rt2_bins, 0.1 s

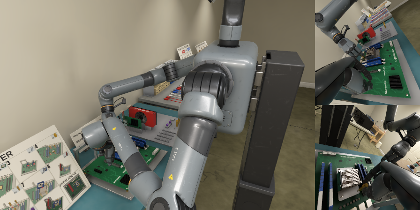R 521 5 92, -2 1 -100, -65 76 2, 0, tips 16 35 123, 25 59 125, 6 45 63, -14 43 57. L 432 171 117, 0 0 -100, -46 89 0, 0, tips 17 -36 124, 24 -56 125, 6 -44 75, -13 -40 67. Base. Camera -33 741 702, 37 -83 -43, -91 -41 0

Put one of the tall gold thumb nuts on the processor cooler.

0 129 128 125 132 131 126 255 128 128 128 128 128 128 128 128 128 128 128 128 128 128 128 128 128 128 255 128 128 128 128 128 128 128 128 128 128 128 128 128 128 128
